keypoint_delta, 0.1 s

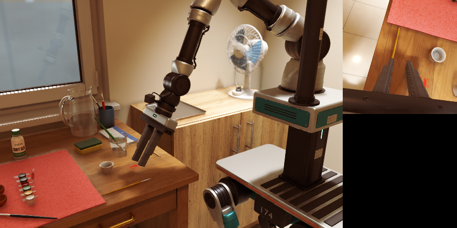R -107 466 916, -45 86 -26, -60 -8 79, 28. Camera 1290, 0 32 95, 100 1 0

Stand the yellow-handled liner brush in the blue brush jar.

R502514488496492489502499493
